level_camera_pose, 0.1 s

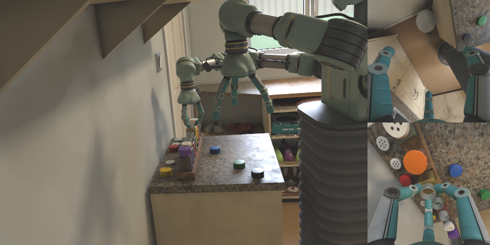R -11 437 1473, 0 100 -1, 49 -1 -87, 27, tips 0 -23 145, 18 10 145, -18 10 145. L 130 250 945, 0 100 0, -5 0 100, 142, tips 0 82 147, 71 -41 147, -71 -41 147. Base. Camera 568, -3 28 96, 100 10 0
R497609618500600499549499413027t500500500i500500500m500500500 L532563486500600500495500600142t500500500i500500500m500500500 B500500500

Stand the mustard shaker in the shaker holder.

R497609618500600500549500413012t500510496i488493494m513493494
